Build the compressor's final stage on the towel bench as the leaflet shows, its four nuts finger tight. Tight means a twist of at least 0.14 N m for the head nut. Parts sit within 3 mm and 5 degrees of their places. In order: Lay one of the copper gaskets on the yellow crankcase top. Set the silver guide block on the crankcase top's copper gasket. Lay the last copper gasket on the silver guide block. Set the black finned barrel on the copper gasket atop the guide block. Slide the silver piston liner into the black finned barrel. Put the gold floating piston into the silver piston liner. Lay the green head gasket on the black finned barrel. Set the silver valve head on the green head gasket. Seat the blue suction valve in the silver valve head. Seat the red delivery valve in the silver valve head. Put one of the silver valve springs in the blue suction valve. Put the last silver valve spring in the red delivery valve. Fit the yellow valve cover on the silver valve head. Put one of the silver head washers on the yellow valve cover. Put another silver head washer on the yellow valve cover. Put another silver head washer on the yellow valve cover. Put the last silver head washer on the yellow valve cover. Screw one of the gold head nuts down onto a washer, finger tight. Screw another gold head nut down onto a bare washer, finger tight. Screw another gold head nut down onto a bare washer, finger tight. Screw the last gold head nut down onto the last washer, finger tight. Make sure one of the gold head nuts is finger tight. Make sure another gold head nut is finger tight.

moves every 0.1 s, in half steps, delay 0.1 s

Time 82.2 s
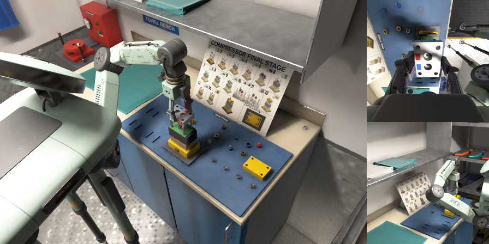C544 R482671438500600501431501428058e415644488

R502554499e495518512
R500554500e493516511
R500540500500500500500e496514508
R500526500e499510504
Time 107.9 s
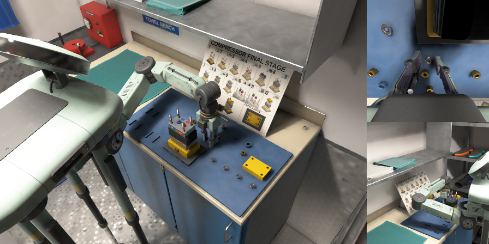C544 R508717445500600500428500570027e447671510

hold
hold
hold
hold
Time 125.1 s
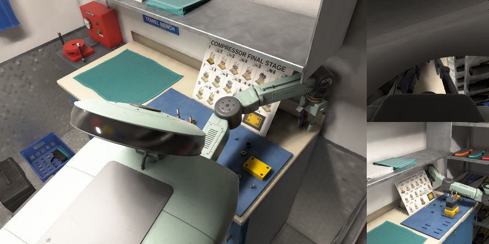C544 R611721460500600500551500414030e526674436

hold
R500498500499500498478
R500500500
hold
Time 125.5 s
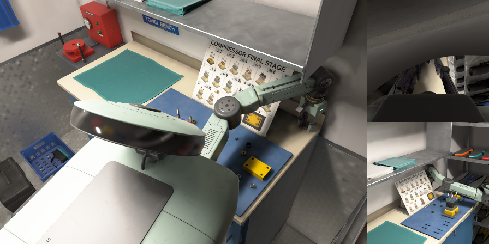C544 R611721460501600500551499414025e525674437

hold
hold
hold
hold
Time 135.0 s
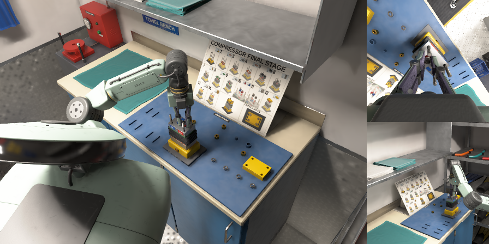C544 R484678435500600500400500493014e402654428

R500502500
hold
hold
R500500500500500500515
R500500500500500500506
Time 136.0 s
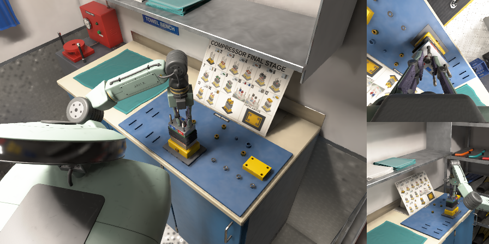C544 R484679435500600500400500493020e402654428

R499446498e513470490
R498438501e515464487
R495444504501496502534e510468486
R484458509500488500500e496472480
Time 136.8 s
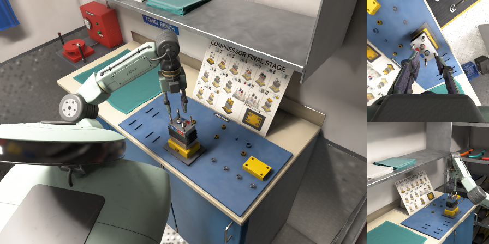C544 R478663438500600500402500479049e401645421

hold
hold
R500500500
B500500499
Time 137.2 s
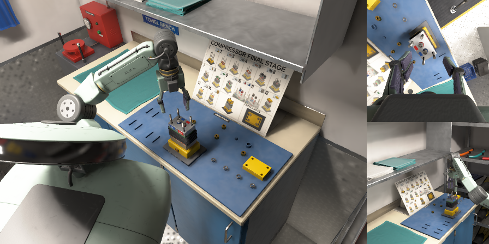C544 R478663438500600500403500477072e400645421

B499499494
B498498485
B496497474
B494496463
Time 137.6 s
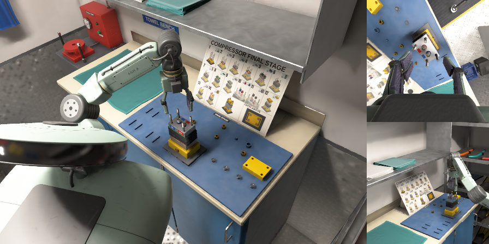C544 R484663435500600500402500481072e406645421

B492495453
B491494445
B491493439
B489493432
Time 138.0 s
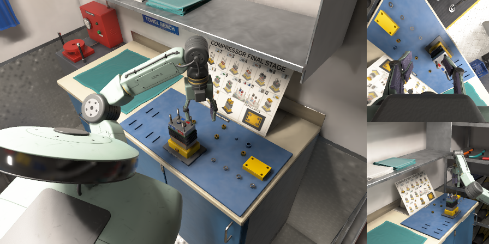C544 R507663419500600500400500498072e428645418

B488493429
B488492425
B488492425
B488493427
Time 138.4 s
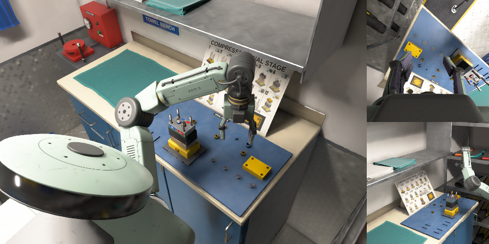C544 R534663391500600500402500520072e456644408

B489493429
B489493432
B490493437
B491494444
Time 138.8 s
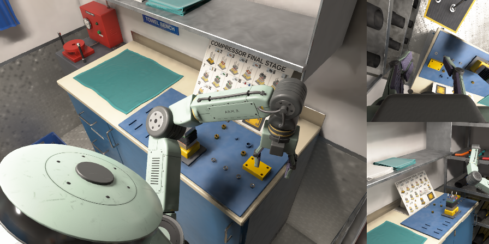C544 R552663362500600500408500540072e480644394

B493495452
B494496462
B496497473
B497498483
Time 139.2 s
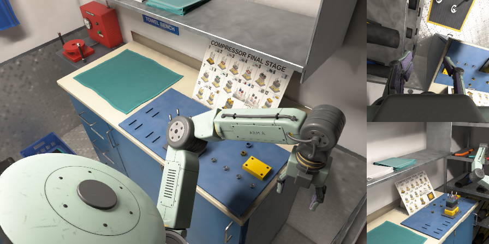C544 R560663343500600500414500551072e492644384

hold
hold
R499502504500498500500 B500500500
R495514525500486500500
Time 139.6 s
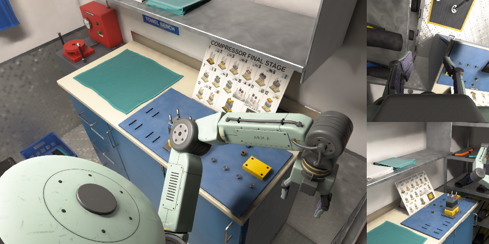C544 R560663341500600500414500551072e493645383

R490530549500472500500
R487542571500460500500e448518521
R484548584500454500500e440520521
R482550589500450500500e439524519
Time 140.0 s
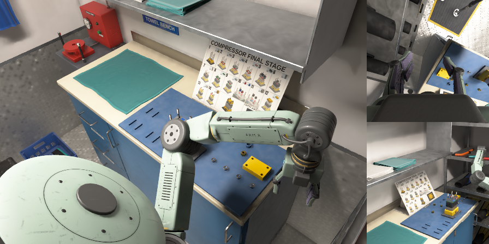C544 R558671355500600500403500526072e483649387

R482550589500450500500e442524516
R484550589500450500500e447522512
R484550584500450500500e453520510
R483550587500450500500e457522509
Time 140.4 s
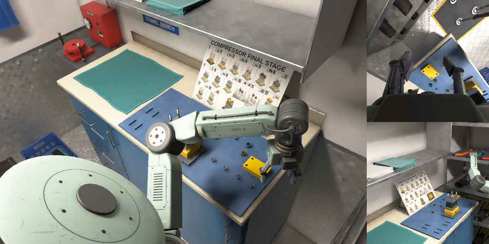C544 R554683375500600499401500487072e471654390

R483550587502452499500e462518506
R483550587502452499500e466520504
R484550589502450499500e472520505
R483550587500450500500e476518505
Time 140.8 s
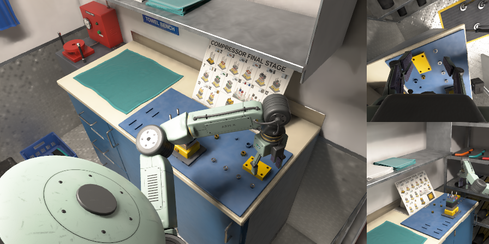C544 R550694394500600499413500451072e464659391

R486548582500452500500e483518505
R488542569502462499500e487516504
R492530549502474499500
R495514525502486499500
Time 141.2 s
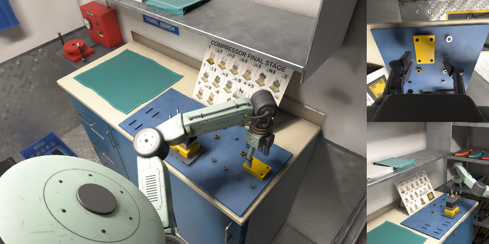C544 R547703409500600499431499428072e461662393

hold
hold
hold
hold
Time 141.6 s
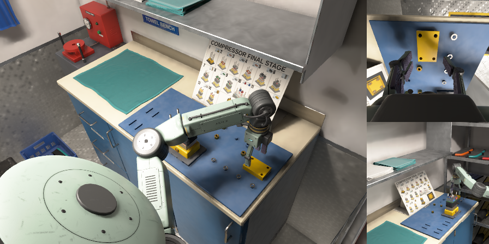C544 R547703410500600500432500427072e461663393

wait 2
R512520490500502500500
R522540483
R517544488500502500500
R506540494e504514505
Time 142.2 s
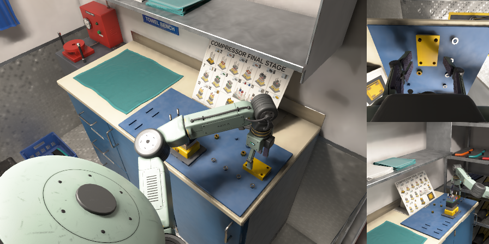C544 R550709408500600500431500427072e462666394

R501534497e499510503
R500528500e499510503
R500516500
hold
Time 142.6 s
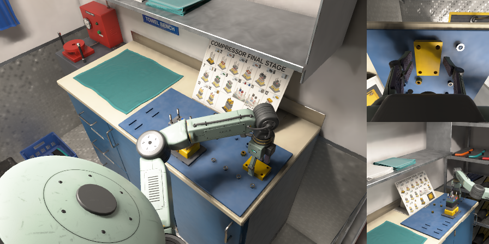C544 R551716408500600500431500428072e462668394

R500500500
R500500500500502500476
hold
hold
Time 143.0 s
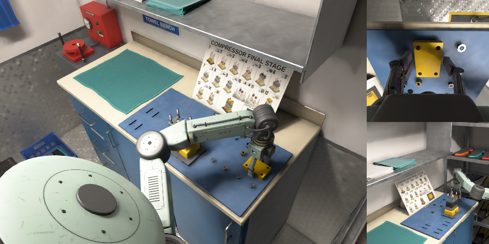C544 R550716408500600500430500428069e462668394

hold
hold
hold
hold
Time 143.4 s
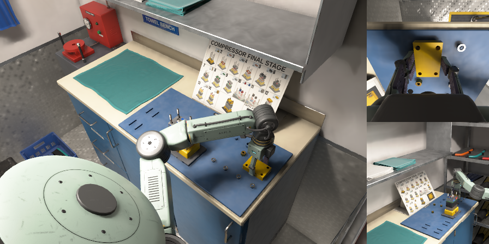C544 R550716408500600500430500428058e462668394

hold
hold
hold
R499500503
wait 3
R496474501
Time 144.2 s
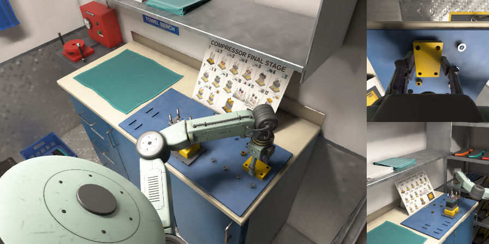C544 R550716408501600500430500428058e462668394

R490448503
R470432505500502500500e484468488
R452430507501504502500e466466484
R450442507500504500500e464474484
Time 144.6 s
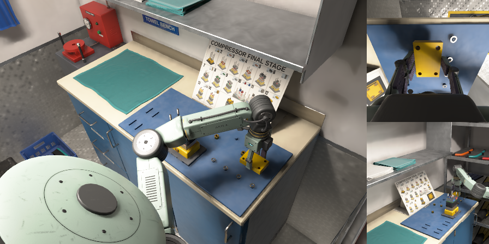C544 R544703409500600500430500429058e458662392

R459456504500504500500
R478478503
hold
hold
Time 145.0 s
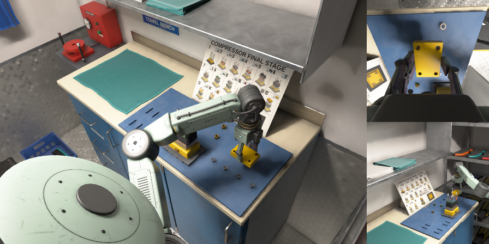C544 R538698410500600500428500430058e453660390

hold
hold
B500502501
B501505501
B502509502
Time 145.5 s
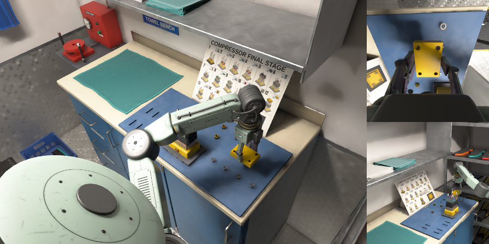C544 R538698410500600500428500430058e453660391

B503512504
B504516505
B504519505
B505522506
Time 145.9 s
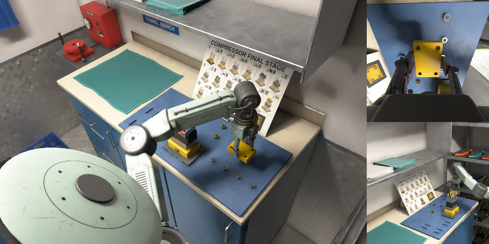C544 R535698417500600500429500429058e449660398

B506525508
B506528508
B507530509
B507533510
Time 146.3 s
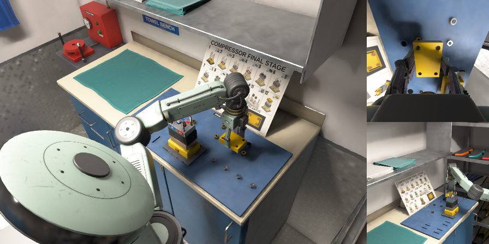C544 R528698431500600500431500428058e442660410

B508535510
R500498500 B508537510
B509539511
B509540512
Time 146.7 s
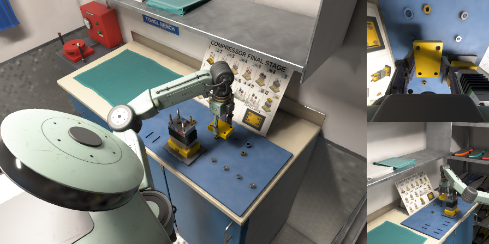C544 R517698449500600500433500426058e432660426

B509542513
B509543513
B510545513
B510545513
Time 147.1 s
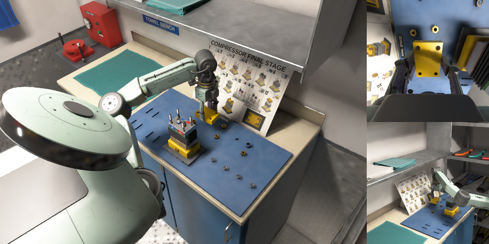C544 R504698471500600500436500423058e420660445

B510544512
B510543512
B510544513
B509544513
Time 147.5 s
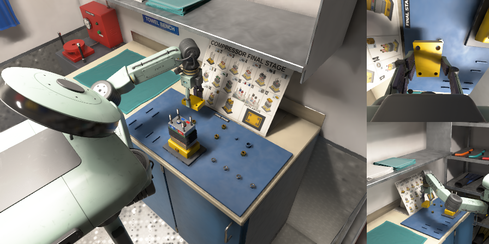C544 R490698492500600500439500421058e407660464

B509542512
B509541512
B509539511
B508537511
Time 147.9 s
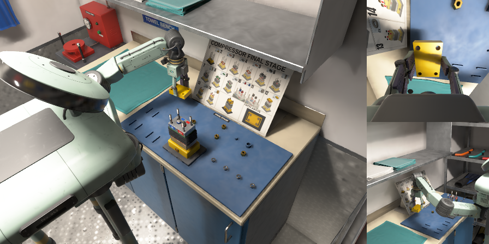C544 R476698513500600500442500418058e394660480

B508536511
B507533510
B507531509
B506527508
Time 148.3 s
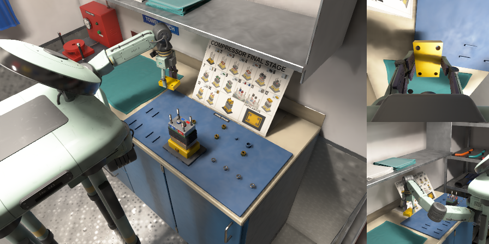C544 R463698529500600500445500417058e382660493

B506525507
B505522506
B504519505
B503515504
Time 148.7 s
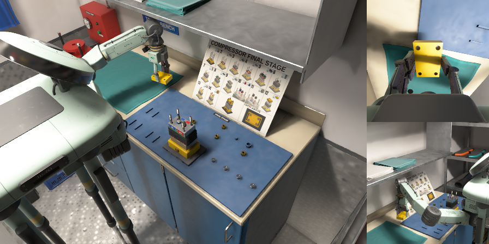C544 R454698540500600500447500415058e375660502

B503512504
B502509503
B502505502
hold
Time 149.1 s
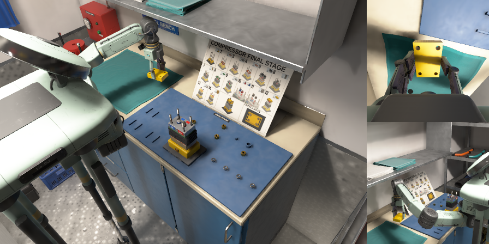C544 R450698545500600500448500415058e372660506

hold
hold
hold
hold
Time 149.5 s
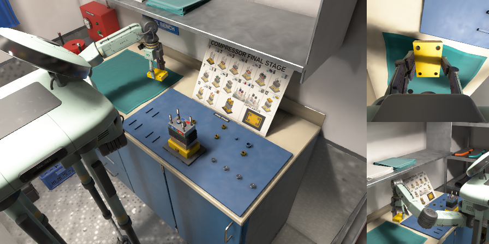C544 R450698545500600500448500415058e372660506

hold
R501500468500502500500
R503502436500504500500
R507498414500504500500e478492484
R511494400498504501500e479484481
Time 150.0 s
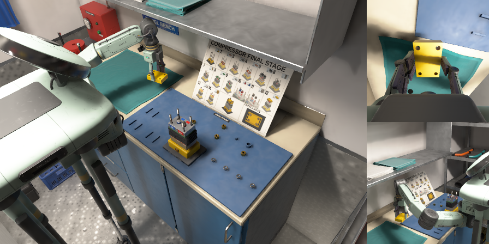C544 R450698536500600501446501416058e368660503

R511486396498506501500e486482483
R514476397498506501500e494478487
R517464400498506501500e503472489
R522456403498506501500
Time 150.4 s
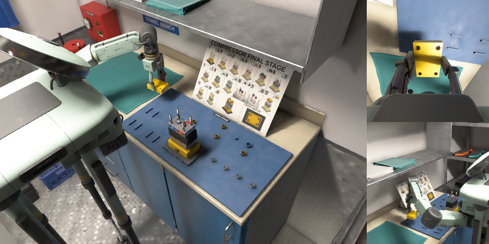C544 R453694514500600501443501418058e367655500

R525452406498506501500e531488511
R526446410498508501500e538486515
R528442414497506499500e542470506
R529438413498506501500e554474512
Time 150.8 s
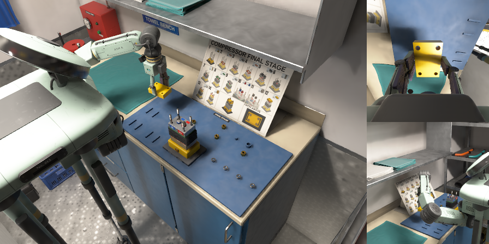C544 R459684494500600501438501421058e374649501

R530440415498506501500e560472511
R532440415498506501500e561458500
R533444412498506501500e572464503
R537450409500506500500e589476510
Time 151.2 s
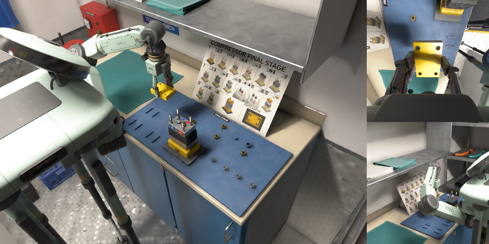C544 R465671475500600501435500424058e388642503

R542460407499506498500e605490515
R542472407497506499500e618498516
R542486407498504501500e614494504
R543496409498504501500e613496494
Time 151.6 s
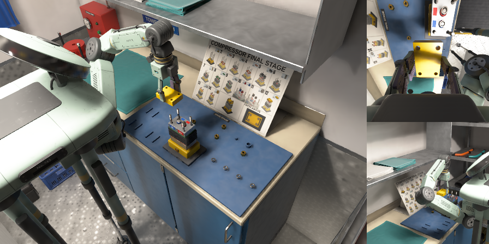C544 R474663454500600500432500427058e413639505

R537504425e598504492
R528506447499502498500e573508492
R514504471e541508496
hold
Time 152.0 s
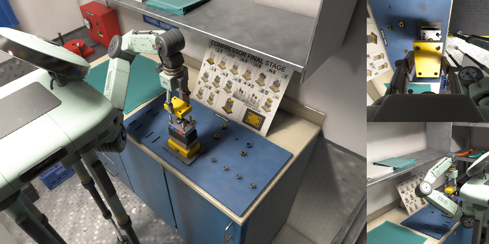C544 R481664440500600501430500428058e429640503

hold
hold
hold
hold
hold
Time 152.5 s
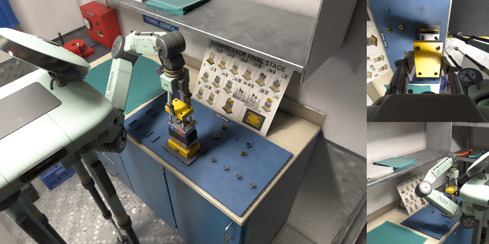C544 R481664440500600500431500428058e429641503

R505506490
R507514483
R507516487500502500500
R501512496
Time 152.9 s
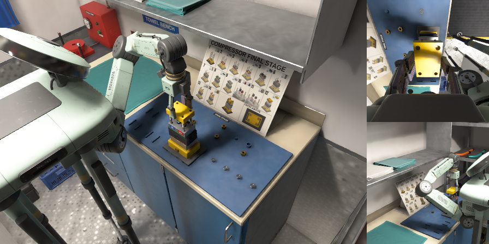C544 R483667437500600500430500428058e431641503

R500510500
R500510500
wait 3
R500502500
R500492500
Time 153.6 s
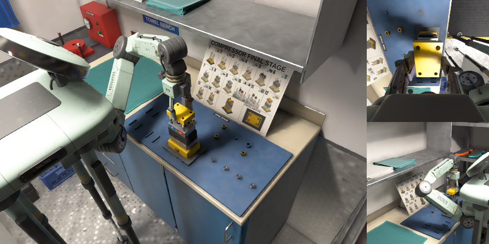C544 R483668437500600500430500429058e431641503

R500482500
R500478500e512500498
R500486500e513504500
R500496500
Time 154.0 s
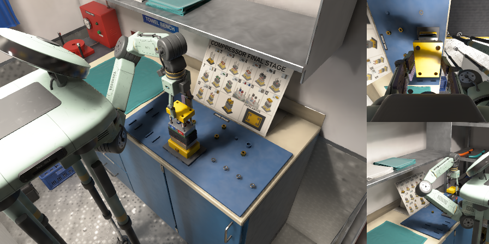C544 R483664437501600500430500429058e433641503

hold
hold
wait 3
R499508503
R497516505
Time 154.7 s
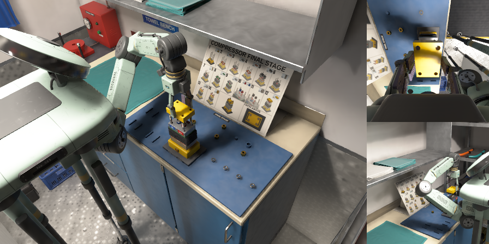C544 R483665437500600500430500429058e433642503

R499514503
R500510500
R499510498
R500510500
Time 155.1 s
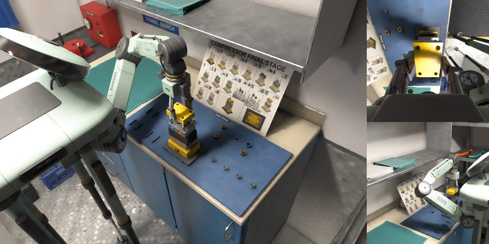C544 R482668438500600500430500429058e433643504

hold
hold
R500512500501500502500
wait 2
R500500500
R500492500
R500482500
R499478498
